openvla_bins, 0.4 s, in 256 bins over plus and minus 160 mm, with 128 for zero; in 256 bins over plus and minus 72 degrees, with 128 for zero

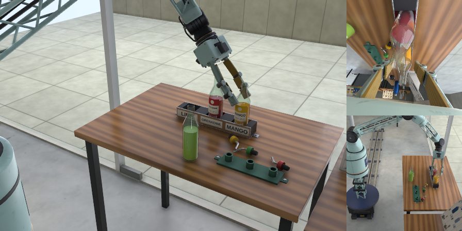R 255 -77 1443, 50 87 -3, 66 -35 66, 76. Base. Camera 747, -1 -89 -46

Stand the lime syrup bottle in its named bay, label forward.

85 75 113 134 127 126 134 128 128 128
